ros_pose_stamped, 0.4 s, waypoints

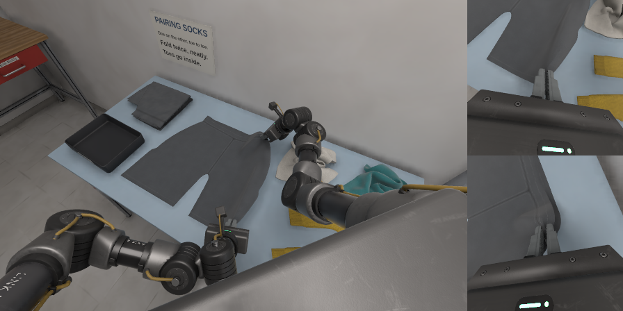R 648 -358 898, 47 28 -84, 50 -86 0, 8. L 327 -96 933, 57 -34 -75, -50 -87 1, 4. Base. Head -20 54. Camera 119 -26 1591, 55 -20 -81, -34 -94 0
right_pose: {position: {x: 0.6482, y: -0.3579, z: 0.8976}, orientation: {x: -0.925, y: -0.250, z: -0.276, w: 0.075}}
right_gripper: {position: 0.0083}
left_pose: {position: {x: 0.3273, y: -0.0956, z: 0.9327}, orientation: {x: 0.904, y: -0.240, z: 0.340, w: 0.097}}
left_gripper: {position: 0.0041}
base: {forward: 0.0000, left: 0.0000, turn_left: 0.000}
head: {pan: -0.349, tilt: 0.941}

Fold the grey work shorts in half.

right_pose: {position: {x: 0.6772, y: -0.3366, z: 0.9276}, orientation: {x: -0.924, y: -0.250, z: -0.279, w: 0.075}}
right_gripper: {position: 0.0050}
left_pose: {position: {x: 0.3597, y: -0.0648, z: 0.9727}, orientation: {x: 0.903, y: -0.240, z: 0.344, w: 0.100}}
left_gripper: {position: 0.0022}
base: {forward: 0.0004, left: 0.0000, turn_left: 0.000}
